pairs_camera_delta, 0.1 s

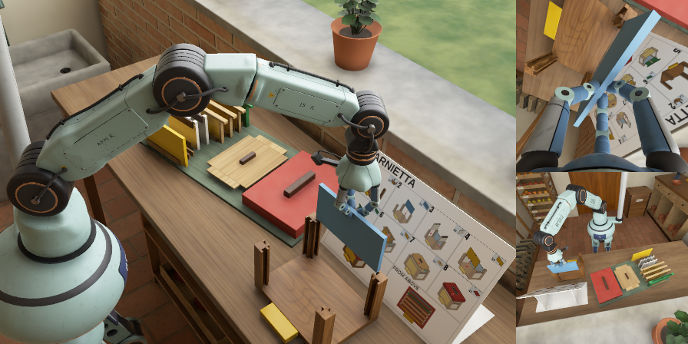R 208 81 1199, 1 75 66, 81 -39 44, 10, tips 0 -12 148, 11 8 147, -12 8 147. Base. Camera 1131, 0 -75 -66

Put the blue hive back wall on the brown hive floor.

position x=+0 y=+5 z=+3 grip=-10 thumb thumb_x=+0 thumb_y=+23 thumb_z=-14 index index_x=-10 index_y=-17 index_z=-9 middle middle_x=+9 middle_y=-16 middle_z=-8 | base forward=+0 left=+0 turn_left=+0.0
